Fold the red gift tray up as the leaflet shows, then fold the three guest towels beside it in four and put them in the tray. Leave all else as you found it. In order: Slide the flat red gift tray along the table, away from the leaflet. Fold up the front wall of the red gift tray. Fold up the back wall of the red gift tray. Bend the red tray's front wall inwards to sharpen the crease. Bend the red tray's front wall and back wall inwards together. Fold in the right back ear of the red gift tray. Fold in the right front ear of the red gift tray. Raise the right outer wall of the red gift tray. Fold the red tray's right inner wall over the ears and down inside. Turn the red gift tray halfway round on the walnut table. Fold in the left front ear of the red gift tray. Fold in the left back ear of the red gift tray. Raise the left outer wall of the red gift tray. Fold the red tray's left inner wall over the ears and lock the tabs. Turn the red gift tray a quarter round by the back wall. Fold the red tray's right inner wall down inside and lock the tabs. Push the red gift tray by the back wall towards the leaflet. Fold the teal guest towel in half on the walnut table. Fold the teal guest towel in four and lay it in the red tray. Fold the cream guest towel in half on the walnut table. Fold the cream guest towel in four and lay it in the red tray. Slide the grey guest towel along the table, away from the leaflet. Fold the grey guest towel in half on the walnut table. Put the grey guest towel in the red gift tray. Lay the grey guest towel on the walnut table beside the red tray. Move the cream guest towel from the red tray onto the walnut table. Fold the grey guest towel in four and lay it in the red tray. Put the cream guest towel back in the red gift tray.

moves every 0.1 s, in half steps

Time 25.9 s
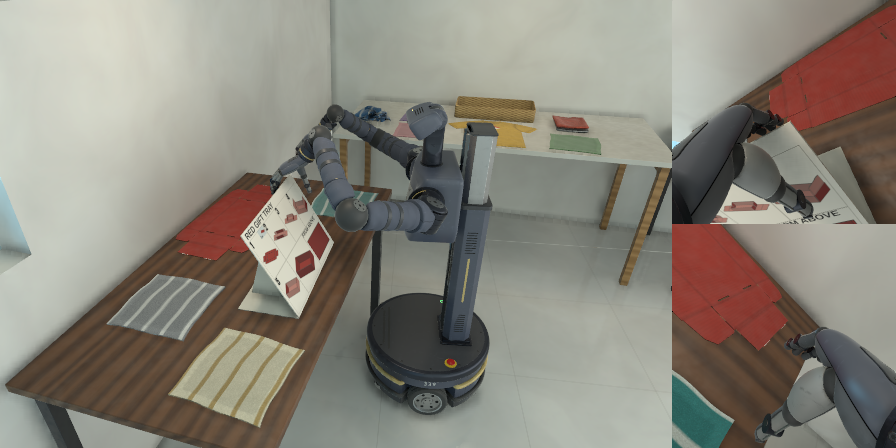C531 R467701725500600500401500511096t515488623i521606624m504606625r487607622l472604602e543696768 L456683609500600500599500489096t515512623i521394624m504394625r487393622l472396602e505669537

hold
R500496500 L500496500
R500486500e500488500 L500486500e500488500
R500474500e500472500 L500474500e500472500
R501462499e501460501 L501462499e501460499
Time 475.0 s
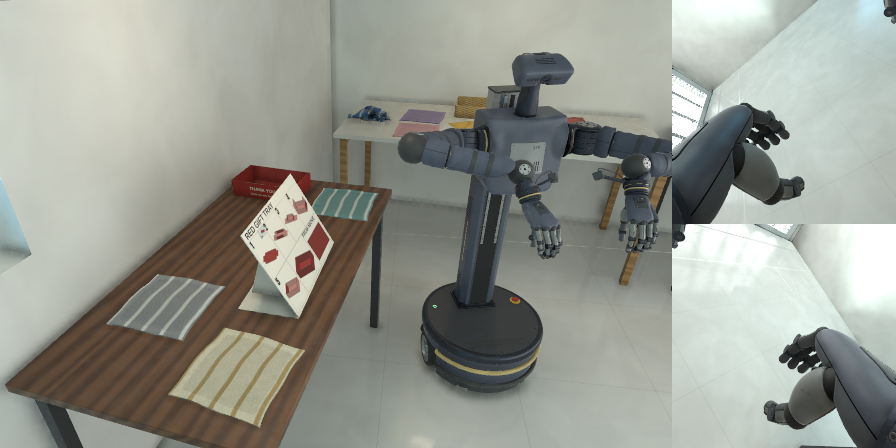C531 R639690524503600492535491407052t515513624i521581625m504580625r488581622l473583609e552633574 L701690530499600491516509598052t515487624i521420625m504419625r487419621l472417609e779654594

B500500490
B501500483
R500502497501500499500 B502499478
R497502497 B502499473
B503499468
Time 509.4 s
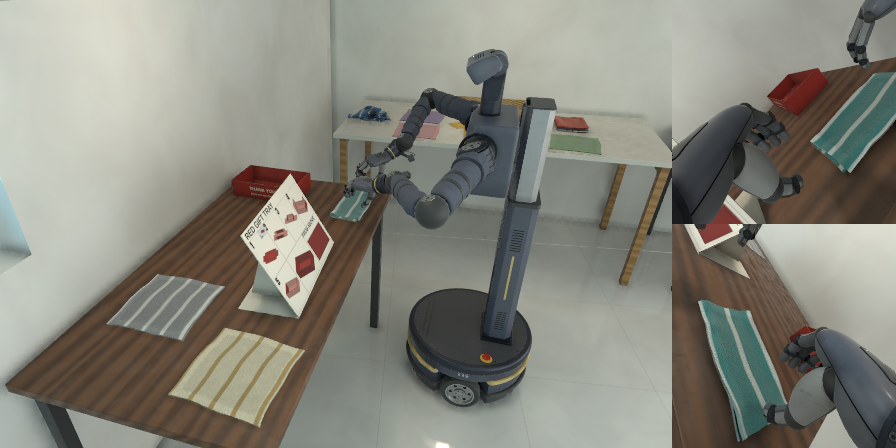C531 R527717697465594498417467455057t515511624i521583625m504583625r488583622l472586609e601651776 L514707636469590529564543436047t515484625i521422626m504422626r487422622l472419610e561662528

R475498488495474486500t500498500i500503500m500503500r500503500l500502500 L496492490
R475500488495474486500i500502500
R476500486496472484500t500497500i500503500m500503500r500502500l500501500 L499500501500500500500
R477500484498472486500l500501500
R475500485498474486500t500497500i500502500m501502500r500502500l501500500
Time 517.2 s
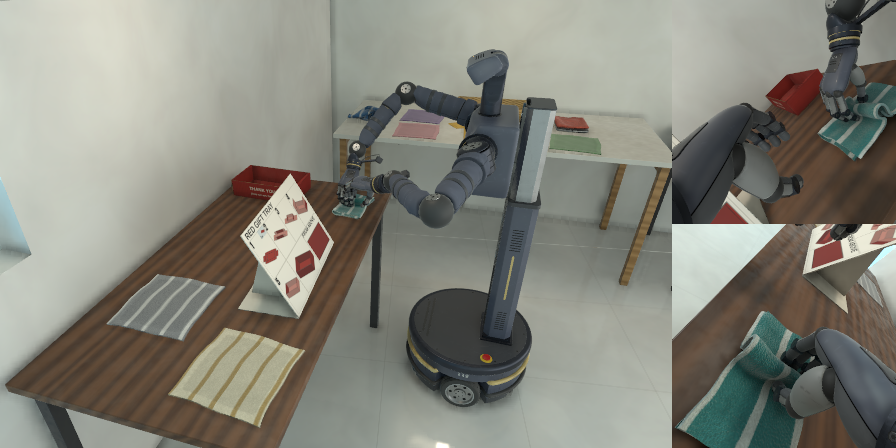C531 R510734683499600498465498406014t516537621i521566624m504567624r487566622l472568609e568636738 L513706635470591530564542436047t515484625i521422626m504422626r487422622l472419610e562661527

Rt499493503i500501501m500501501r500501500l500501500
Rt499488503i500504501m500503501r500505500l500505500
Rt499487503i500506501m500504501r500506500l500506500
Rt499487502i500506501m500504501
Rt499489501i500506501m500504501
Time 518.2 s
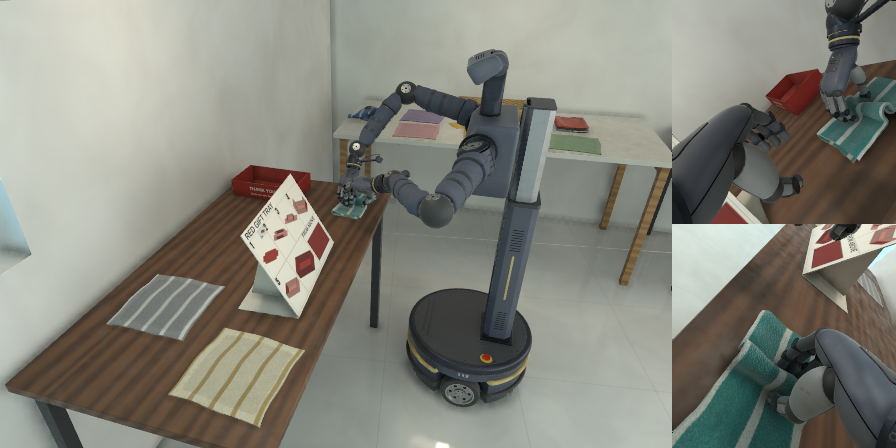C531 R510734683499600498465498406027t515527623i521568625m504570625r487567622l472568609e568636738 L513706635470591530564542436047t515484625i521422626m504422626r487422622l472419610e562661527

Rt502525493i500488497m500494498
Rt502521493i500488497m500494499r500498500l500498500
Rt501514495m500495499r500497500l500497500
Rt501514494i499489497m500494499r500497500
Ri499489497m500494499r500497500l500497500
Rt502516494i499488497m500494499
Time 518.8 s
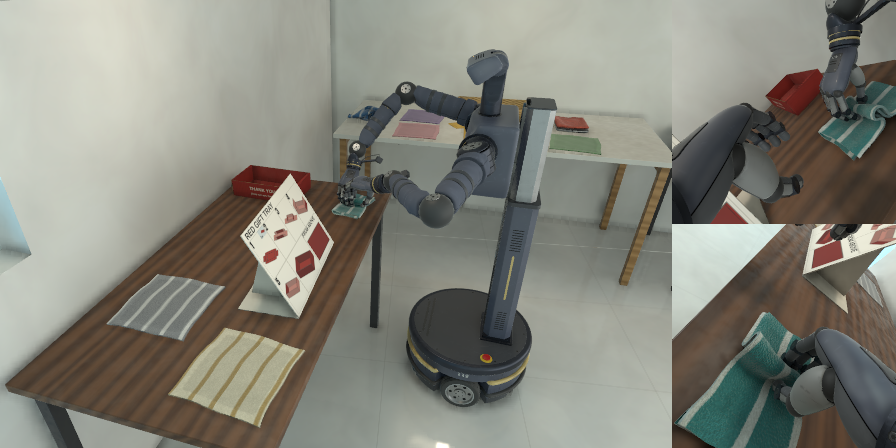C531 R510734683499600498465498406009t516540621i521563624m504565624r487562622l472564609e568636738 L513706635470591530564542436047t515484625i521422626m504422626r487422622l472419610e562661527

Rt502516493m500494498r500498500l500498500
Rt502517493i500487496m500493498r500498500l500498500
Rt502518493i500486496r500497500
hold
Rt502518492m501493498l500499500
Rt502519492i499485495m501492498r500498500l500498500
hold
Rr500497499
Rt502520491
Rm500492497
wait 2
R501502501l500499500
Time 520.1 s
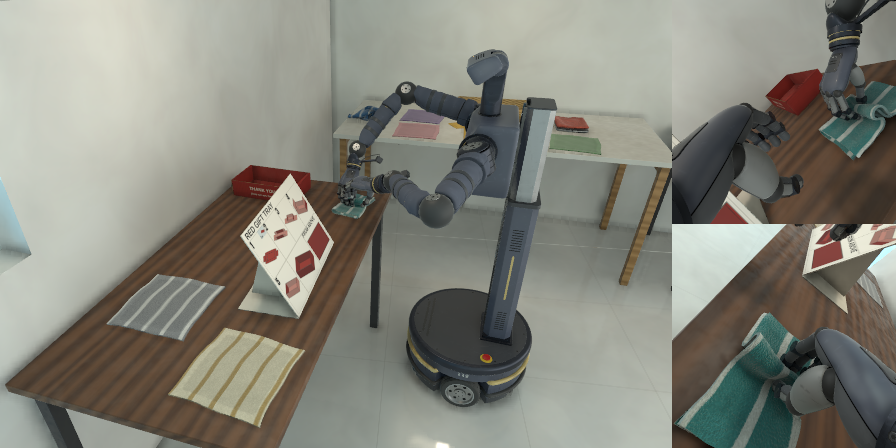C531 R510734683499600498465498406008t516540622i521562625m504563625r487559622l472560609e568636738 L513706635470591530564542436047t515484625i521422626m504422626r487422622l472419610e562661527

R500496503
R500490503e505494506
R501484501e507496510
R501480501e507494510
R500480500e505490506
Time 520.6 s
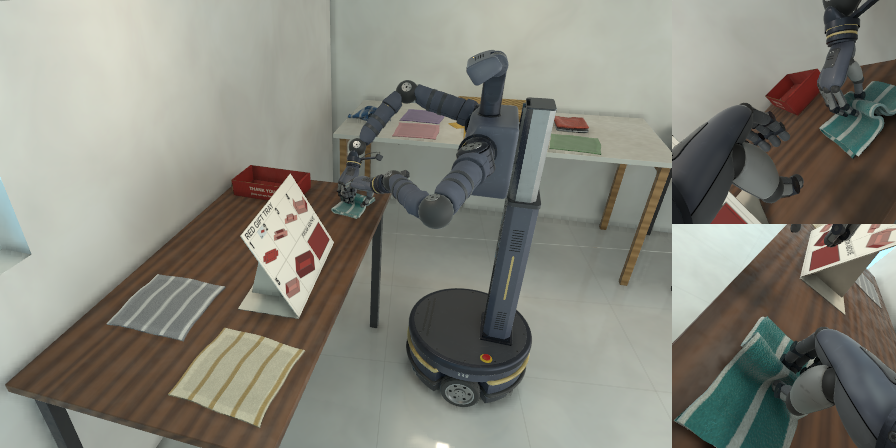C531 R510731684499600498465498406008t516540622i521562625m504562625r487559622l472559609e569635740 L513706635470591530564542436047t515484625i521422626m504422626r487422622l472419610e562661527

R501480499e505490506
R501478499i500485495e507490507
R500476500e508486506 L500500500
R499474501e507486504
R500472500t502521491e507486504
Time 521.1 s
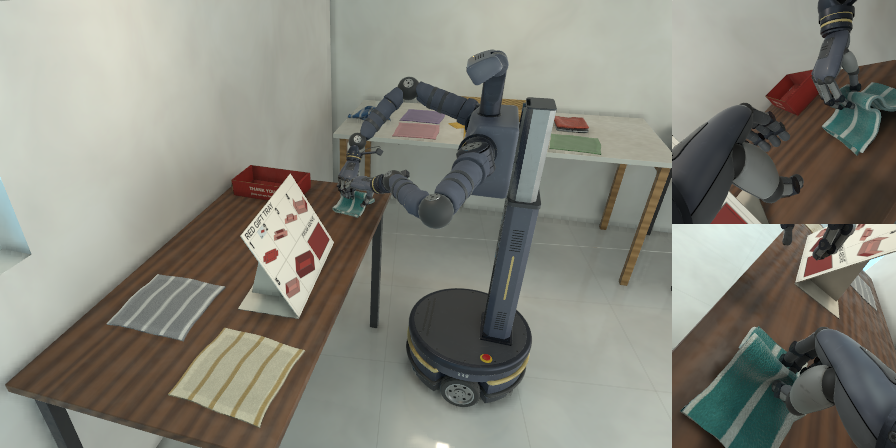C531 R510725683499600498465498406007t516539622i522562625m504562625r487559622l472559609e571631741 L513706635470591530564542436047t515484625i521422626m504422626r487422622l472419610e562661527

R501474499e508486506
R500484500r500498500e504494504
R500494500i498484495
hold
Rm500492497r501498499l501499500
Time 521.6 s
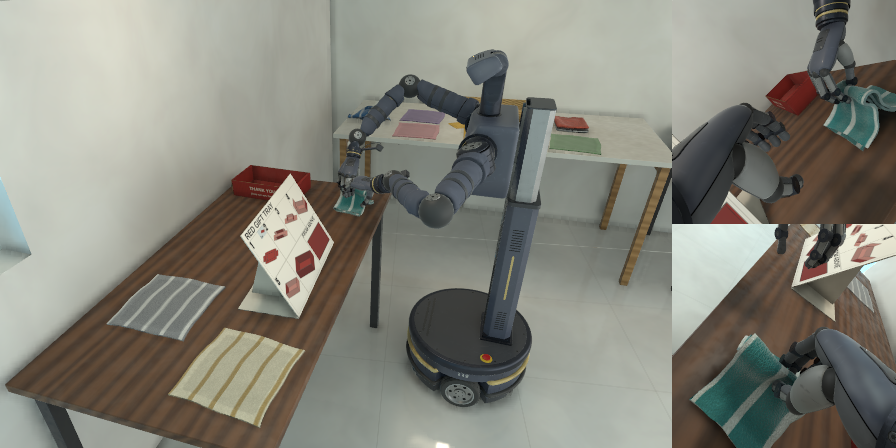C531 R510721683499600498465498406007t516539622i520562626m504562625r487558622l472559609e572630742 L513706635470591530564542436047t515484625i521422626m504422626r487422622l472419610e562661527

Rt502522490i500484494r501497499
Rm501492497
R501498501
R501480501494506503500r500498500
R501460504487514507500
R501450504484516509500
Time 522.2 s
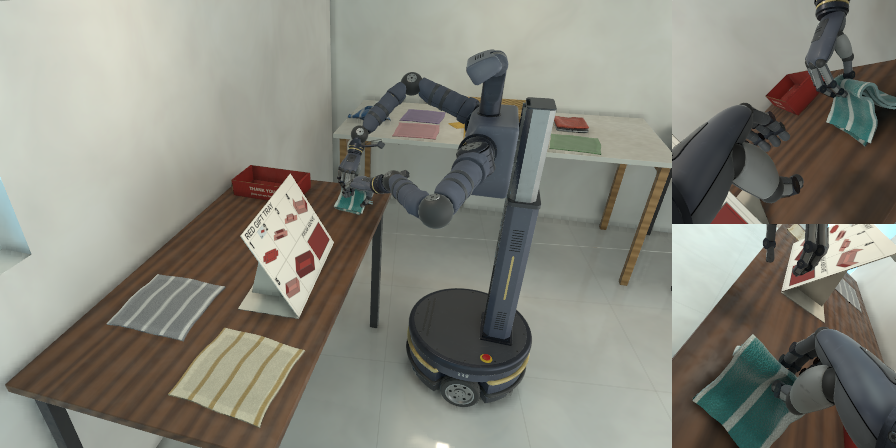C531 R510716684496600492459491409007t516539622i522561626m504562625r487557622l473558609e574628745 L513706635470591530564542436047t515484625i521422626m504422626r487422622l472419610e562661527

R501452504484518509500m500491497
R500458506484518506500
R500460506484518506500
R501464507486518508500i499484494l500499500
R501468507488520508500
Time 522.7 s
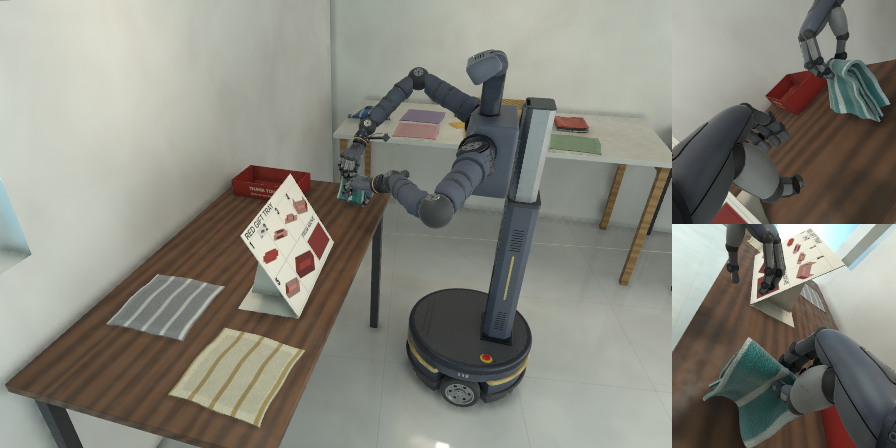C531 R510705685486597480446476419007t515540622i522561626m504562626r487558623l473557609e582625754 L513706635470591530564542436047t515484625i521422626m504422626r487422622l472419610e562661527

R497472508491524508500
R493474510491526508500r500497499
R490476512493526510500
R488478514494526508500
R487480515494526508500
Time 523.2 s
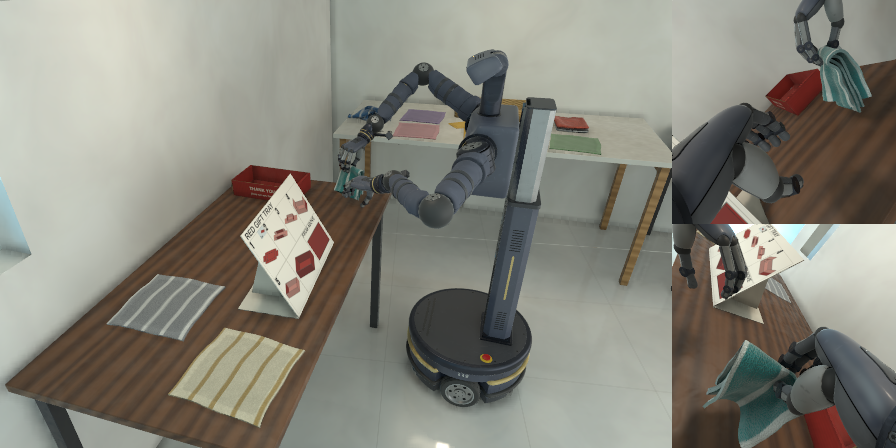C531 R507698688474594479431466436007t514540622i522561626m504563626r487557623l473557609e588621757 L513706635470591530564542436047t515484625i521422626m504422626r487422622l472419610e562661527

R482480516493526507500
R481482518493526507500
R478482518494526508500t505522491i498484494
R477484516494526508500
R477486516493526507500
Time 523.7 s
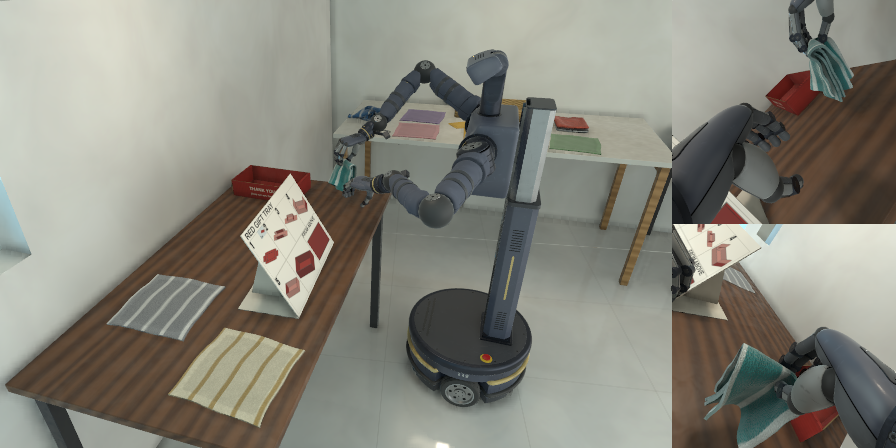C531 R501694692463591480420458457007t512540622i521561626m504563626r487557623l473557609e589619757 L513706635470591530564542436047t515484625i521422626m504422626r487422622l472419610e562661527

R475488515496526501500i499483494m500489496
R471488513500526497500t506522490
R467486512502528493500l500499500
R463488513502528493500t506523490m501489495r501497499
R460488516502528493500e481470444
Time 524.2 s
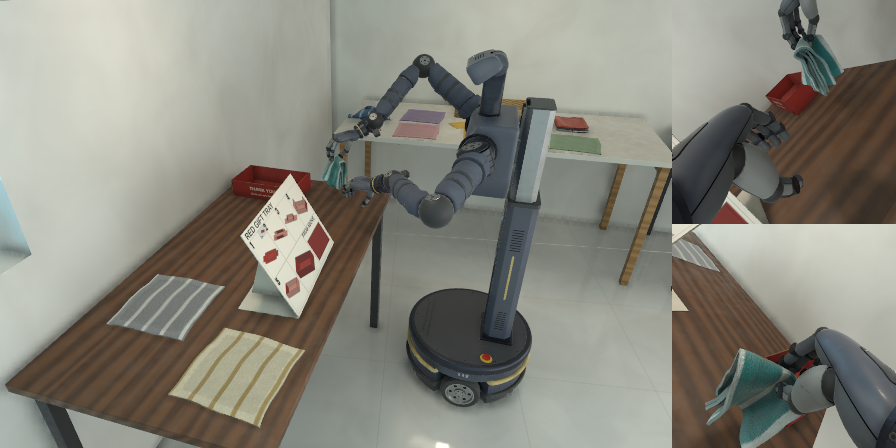C531 R492691696463592489411461478006t511540622i521560626m504563627r487557623l473556609e586610747 L513706635470591530564542436047t515484625i521422626m504422626r487422622l472419610e562661527

R457490518502526493500e479478445
R453490519502526493500i499484494e477480440
R448488518502528493500e474482434
R447490516502528493500r500496499e472496441
R444490516500528494500t508524490e472510452
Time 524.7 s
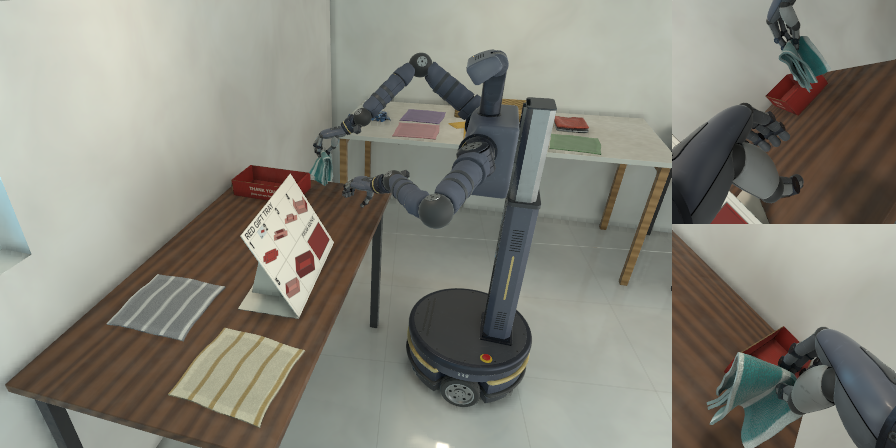C531 R479688701468595499405468501006t510539623i521559625m504562626r487557623l473556609e579606731 L513706635470591530564542436047t515484625i521422626m504422626r487422622l472419610e562661527

R441494519500528494500e469522461
R438494519502528493500m500489495e466534472
R437494517500528492500i499485494l500499500e461552487
R438496519499526493500e462564494
R461500514499516496500e473548498
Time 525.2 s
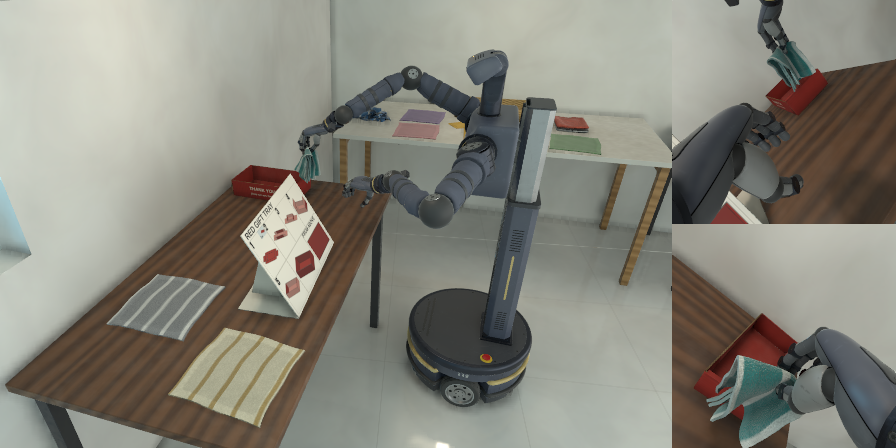C531 R463687706475597506406474523006t509539623i522558625m504562626r487556623l473555609e570617725 L513706635470591530564542436047t515484625i521422626m504422626r487422622l472419610e562661527

R486500505501506499500
R499496501501502501500t509525489m500489496
hold
hold
Ri498485494
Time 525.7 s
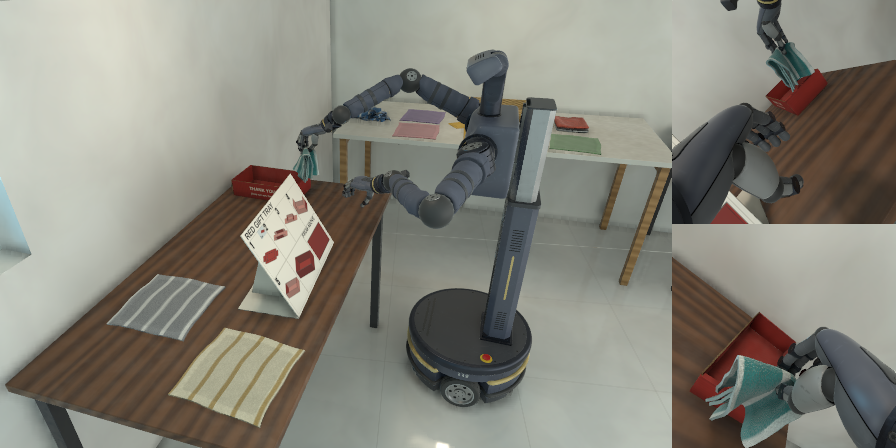C531 R462687707475597507407474524006t509539623i522558625m504562626r487556623l473555609e569620725 L513706635470591530564542436047t515484625i521422626m504422626r487422622l472419610e562661527

hold
Rt509526489
hold
Rr500496499
hold
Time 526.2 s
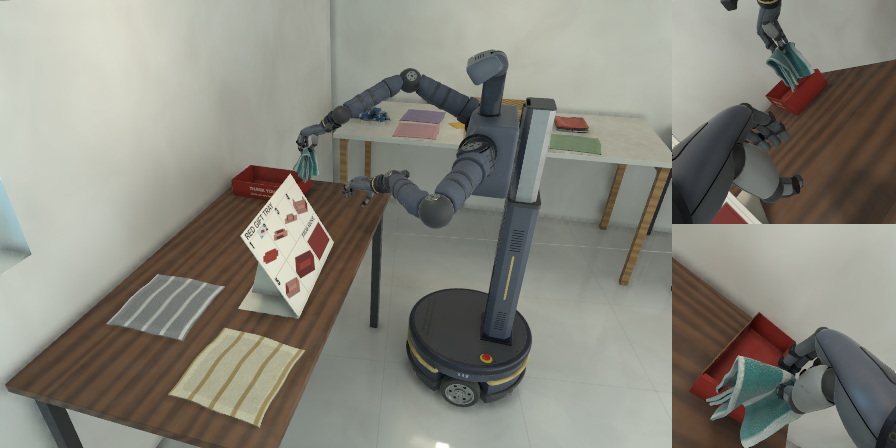C531 R462687707475597507407474524006t509539623i521558625m504562626r487556623l473555609e569620725 L513706635470591530564542436047t515484625i521422626m504422626r487422622l472419610e562661527

hold
Rm500489495r501497499
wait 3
R501500501
R503500503
B500500502
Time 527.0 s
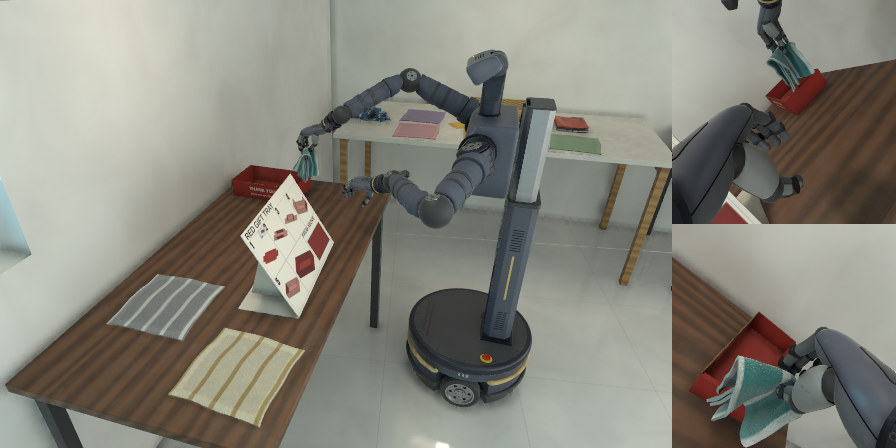C531 R462687707475597507407474524006t509539623i521558625m503562626r487555623l473555609e569620725 L513706635470591530564542436047t515484625i521422626m504422626r487422622l472419610e562661527

R503498503500502500500 L500500497 B501500503
R503498503 L500500494 B501500504
R504500504 L500500494 B501500505
R507500507500502500500 L502500496500498500500 B501500506
R507498510 L502500496 B502500507
